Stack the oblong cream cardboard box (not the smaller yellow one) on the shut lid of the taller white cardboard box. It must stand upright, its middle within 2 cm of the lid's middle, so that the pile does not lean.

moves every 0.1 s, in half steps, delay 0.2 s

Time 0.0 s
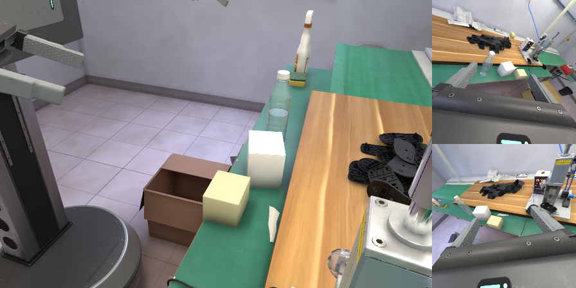C532 R453534349592537515516501401110e348539307 L496534508561534428432476431110e421500611

hold
R507508507500502502500
R516522518501504506500
R532544537502510514500e583502501
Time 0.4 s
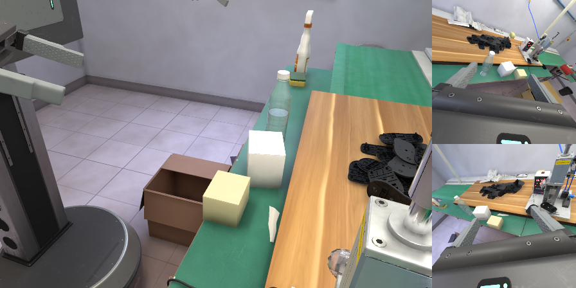C532 R453534349592537515516501401110e348539307 L496534508561534428432476431110e421500611

R548566553502514520500e618488507
R557578564501516524500e642472514
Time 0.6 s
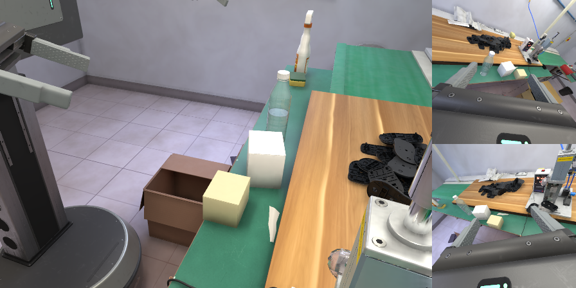C532 R455537351591539514514502401110e351540307 L496534508561534428432476431110e421501611

R560582568501516524500e650466527
R558582566501518524500e649458536
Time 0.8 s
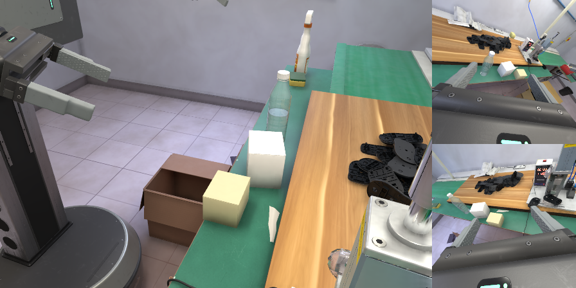C532 R461544357588546509509504400110e362539308 L496534508561534428432476431110e421501611

R558586566501518526500e648454548
R557586562501518526500e640452561
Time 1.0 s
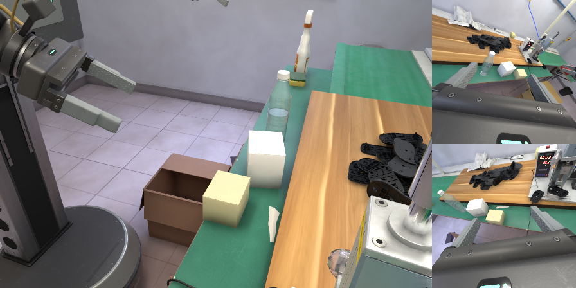C532 R468554365584555504501505400110e384535312 L496534508561534428432476431110e421501611

R557588562501518526500e628458566
R559590562501518526500e619458575
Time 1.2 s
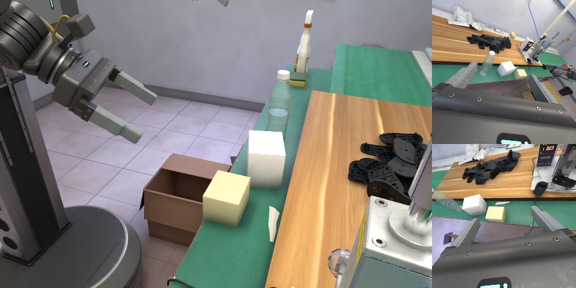C532 R474562372579562499495505400110e398530318 L496534508561534428432476431110e421501611

R557590560501518526500e608462581
R557592556503518526500e596462584
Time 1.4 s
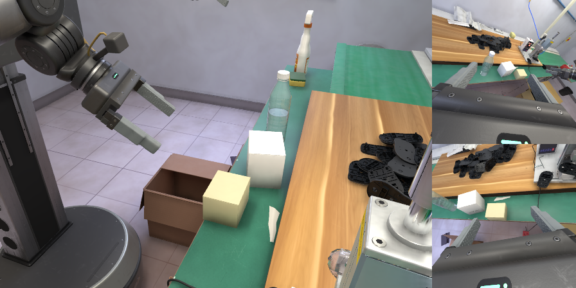C532 R478569376575566495490505401110e404528321 L496534508561534428432476431110e421501611

R556592554503518526500e588466589
R558596548503518526500e579478594
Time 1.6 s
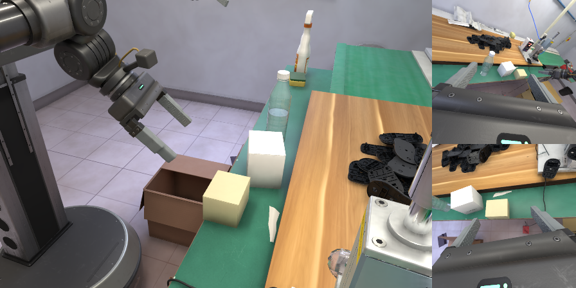C532 R484578382568573491483504401110e415524329 L496534509561534428432476431110e421500611

R557594542503516524500e564506589
R550588529502514522500
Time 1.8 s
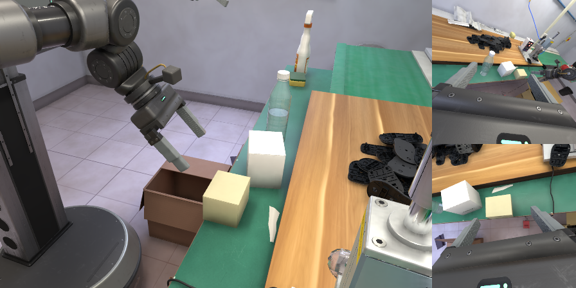C532 R490587387561578488477503403110e424521338 L496534508561534428432476431110e421501611

R536570516502510518500
R519544506503506510500
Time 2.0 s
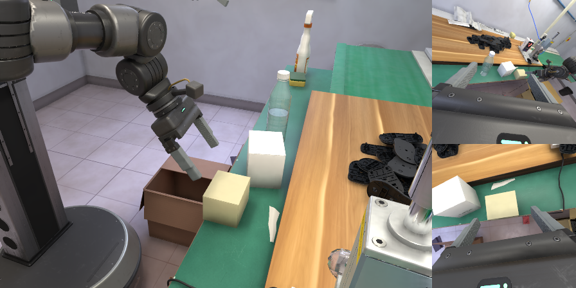C532 R496596391554583484471501404110e431520347 L496534509561534428432476431110e421500611

R506520501502502504500
R498506500
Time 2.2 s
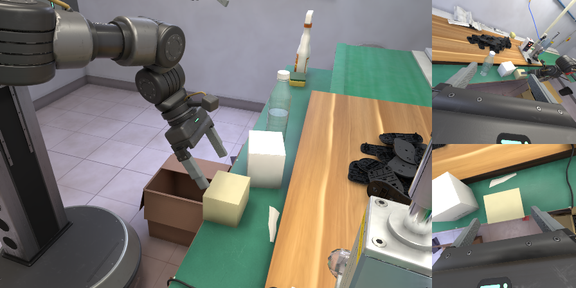C532 R500602392549586483468499405110e434524354 L496534509561534428432476431110e421501611

hold
hold
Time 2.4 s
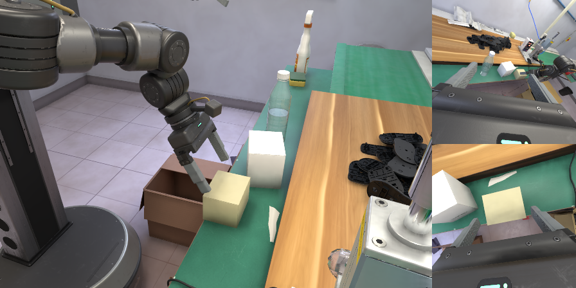C532 R500604392548586483467500406110e434525355 L496534508561534428432476431110e421501611

R508516497
R517532494
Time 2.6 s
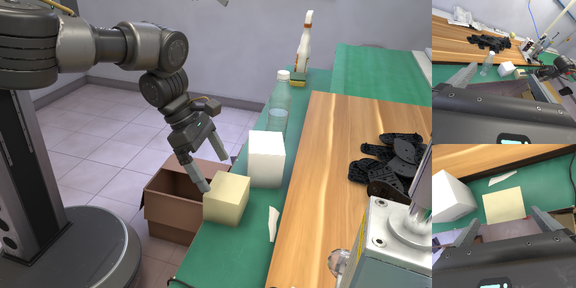C532 R500604392548586483467500406110e434525355 L496534508561534428432476431110e421501611

R525552489
R531558488
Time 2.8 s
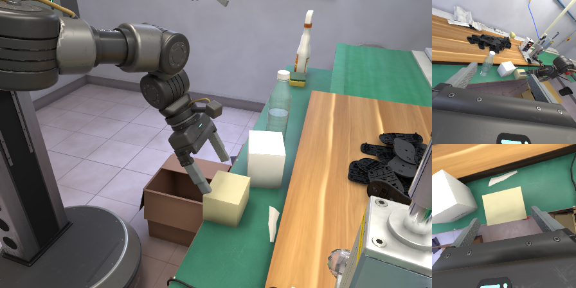C532 R501606391548586483467500405110e434527355 L496534509561534428432476431110e421501611

R531560488
R529552491
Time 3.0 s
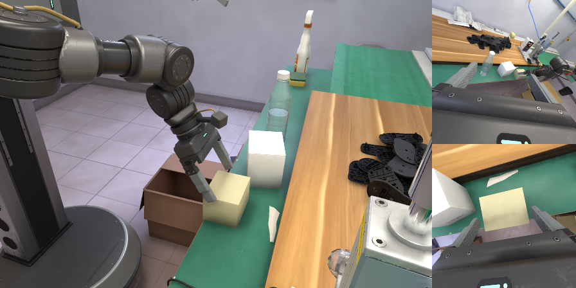C532 R504612390548586483467500406110e435531357 L496534508561534428432476431110e421501611

R523542491
R517530494
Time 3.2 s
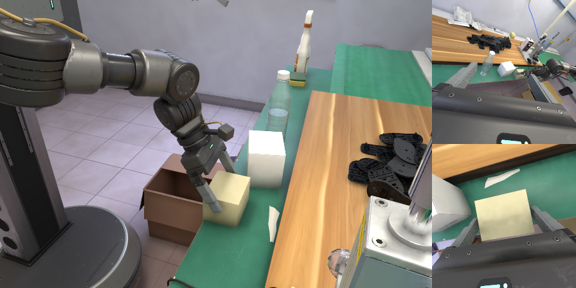C532 R507617389548586483467500406110e435532358 L496534508561534428432476431110e421501611

R510516497
hold
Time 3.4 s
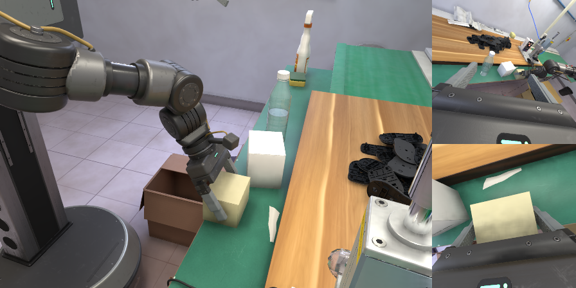C532 R509620389548586483467500405110e435535360 L496534508561534428432476431110e421501611

R500500500
R498500500500500500481
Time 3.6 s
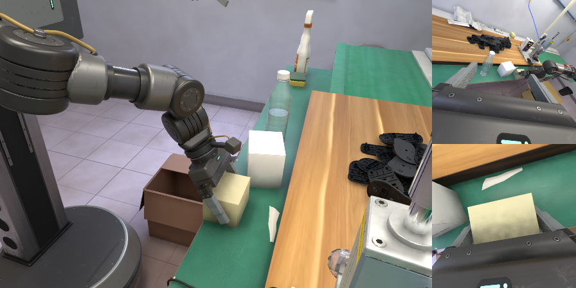C532 R510622388548586483467500405110e435536360 L496534508561534428432476431110e421501611

hold
hold
hold
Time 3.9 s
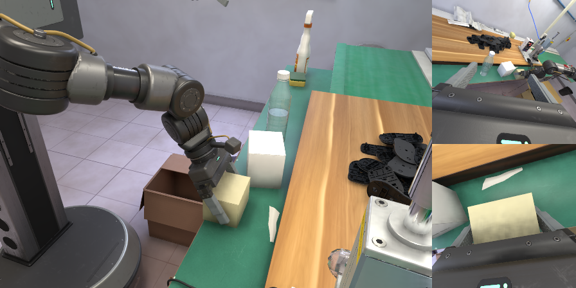C532 R510622388548586483467500405110e435536360 L496534508561534428432476431110e421501611

hold
hold
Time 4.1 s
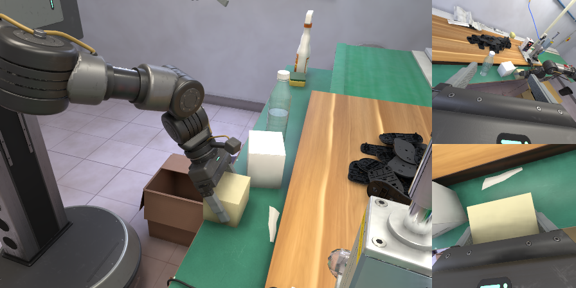C532 R510622388548586483467500405098e435536360 L496534508561534428432476431110e421501611

R500498498500500500492
hold
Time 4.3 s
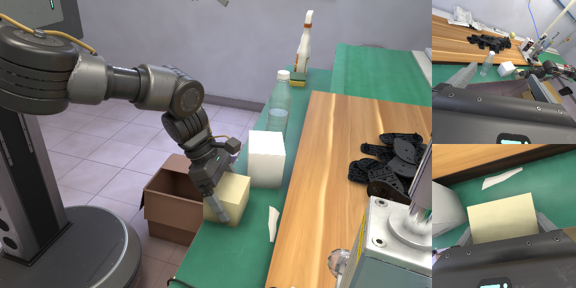C532 R510622388548586483467500405097e435536360 L496534508561534428432476431110e421501611

hold
R500500500
hold
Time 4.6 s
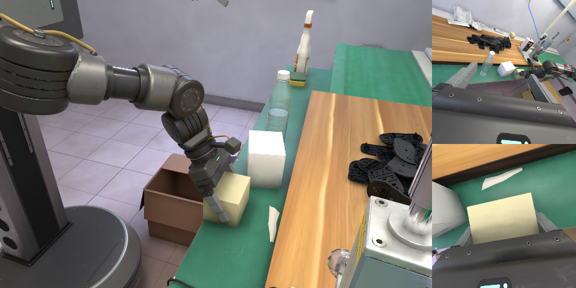C532 R510622388548586483467500405097e435536360 L496534508561534428432476431110e421501611

hold
R500482500
R500458502
R502424502
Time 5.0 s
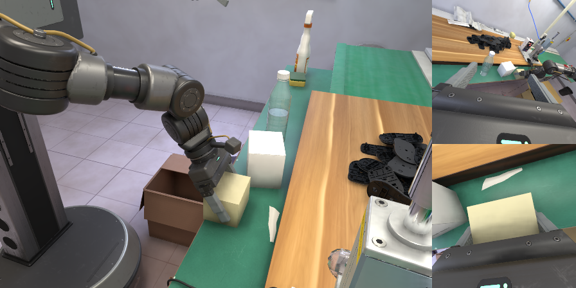C532 R510622388548586483467500405097e435536360 L496534508561534428432476431110e421501611

R503402506
R510388515
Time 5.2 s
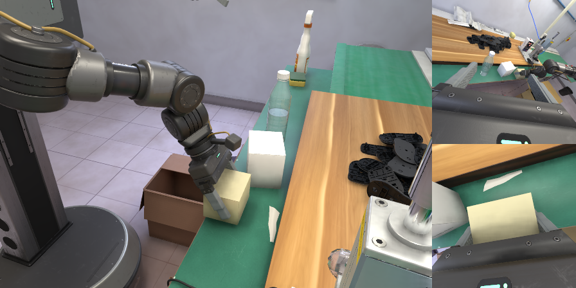C532 R510618388548586483467500405097e435534360 L496534508561534428432476431110e421501611

R519388528500498502500
R536406550500490502500
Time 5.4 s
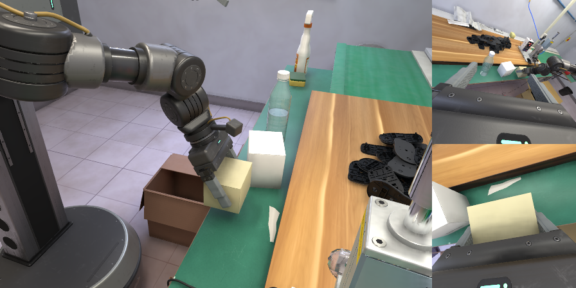C532 R510606389548586484467500405097e436526358 L496534508561534428432476431110e421501611

R552426571500482500500
R564452589500476500500
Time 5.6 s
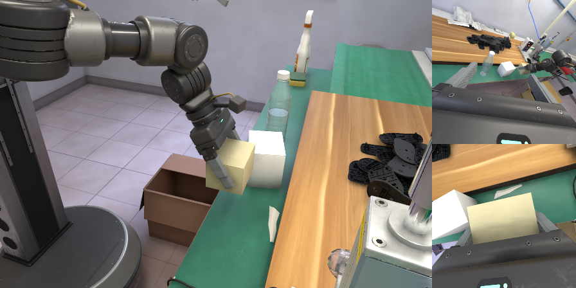C532 R512598391548586484468500405097e437522360 L496534508561534428432476431110e421501611

R571474597500476500500
R571494599500476500500
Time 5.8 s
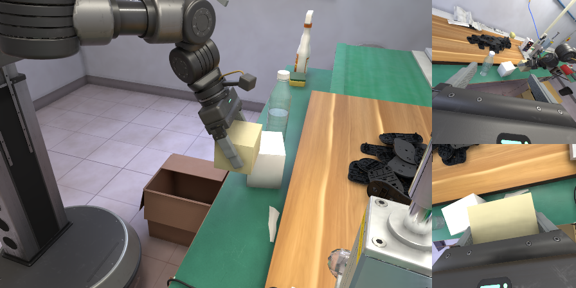C532 R518589400549586488475500403097e441516370 L496534508561534428432476431110e421501611

R567506591500480498500
R552518571500486498500
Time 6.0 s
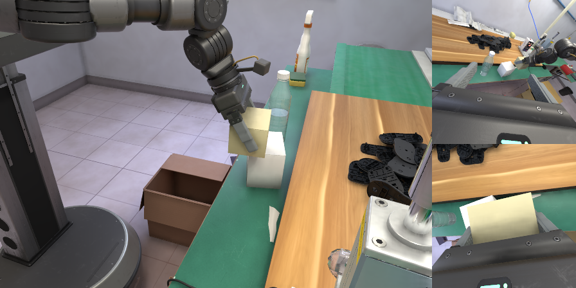C532 R525587409549587492483500401097e444516381 L496534508561534428432476431110e421501611

R533524545
R516518520
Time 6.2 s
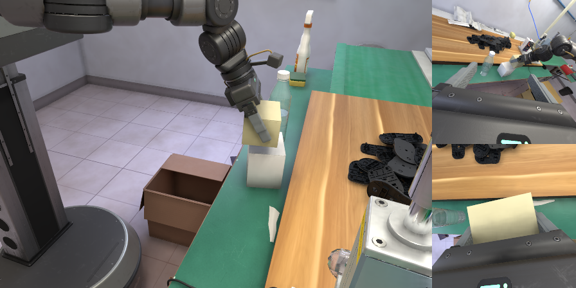C532 R530588416549587495489500401097e445516388 L496534509561534428432476431110e421501611

hold
hold
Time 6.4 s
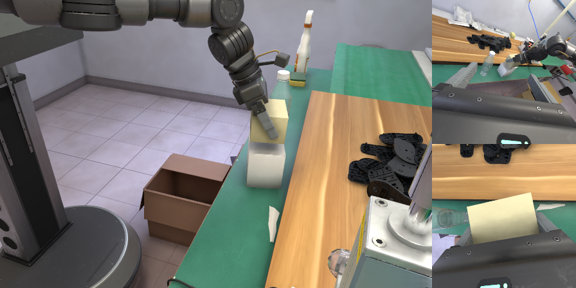C532 R534591422550587496492500400097e446519399 L496534509561534428432476431110e421501611

hold
hold
